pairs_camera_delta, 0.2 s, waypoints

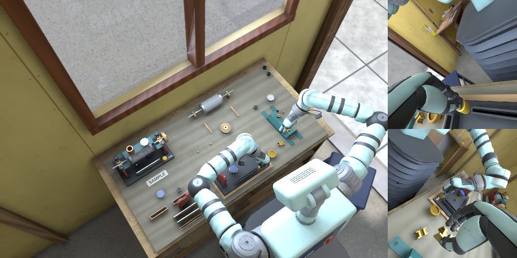R 435 3 1625, 3 43 90, -82 53 -23, 19, tips 13 24 104, 20 56 105, 6 56 104. L 319 172 1631, 3 46 89, -97 -19 13, 0, tips 12 -37 105, 20 -41 105, 5 -43 105. Base. Camera 1609, -3 -44 -90

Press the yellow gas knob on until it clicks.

R: position x=+0 y=-1 z=+0 grip=+1 thumb thumb_x=+0 thumb_y=+0 thumb_z=+0 index index_x=+0 index_y=+0 index_z=+0 middle middle_x=+0 middle_y=+0 middle_z=+0 | L: position x=+1 y=-1 z=-2 rotation rx=+0.2 ry=+0.7 rz=-0.3 thumb thumb_x=+1 thumb_y=-7 thumb_z=-2 index index_x=-2 index_y=+4 index_z=-1 middle middle_x=+0 middle_y=+2 middle_z=-1 | base forward=+0 left=+0 turn_left=+0.0
